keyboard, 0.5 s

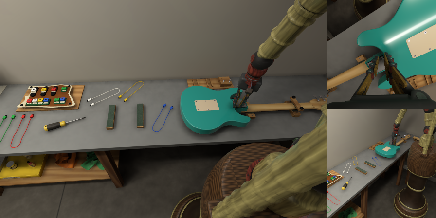R 419 723 622, 0 100 -1, -93 0 36, 18. Base. Camera 832, 2 78 62, 100 -3 0

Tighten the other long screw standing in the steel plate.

> d3 w2 q64
